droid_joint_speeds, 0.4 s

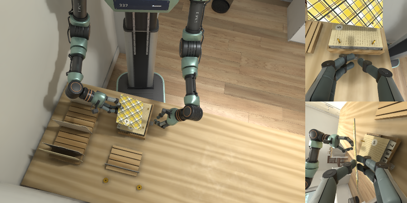R joints -4 12 90 74 -78 76, 436 -107 160, 18 86 -47, 19 -50 -84, 0, tips 0 -6 144, 12 7 146, -12 6 146. L joints 18 -1 65 36 -94 -16, 471 91 87, -17 -60 -79, -96 27 0, 7, tips 0 12 145, 12 -11 147, -12 -12 147. Torso joints 887. Base. Camera 908 -8 1245, -42 5 -90, 2 100 5

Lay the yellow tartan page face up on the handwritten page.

[-0.11, -0.09, -0.15, 0.10, 0.19, 0.39, 1.00, 0.000, 0.000, 0.000, 0.000, 0.000, 0.000, 0.000, 0.000, 0.000, 0.00, 0.00, 0.00, 0.00, 0.00, 0.00, 0.95, 0.000, 0.000, 0.000, 0.000, 0.000, 0.000, 0.000, 0.000, 0.000, 0.000, 0.000, 0.000, 0.000]
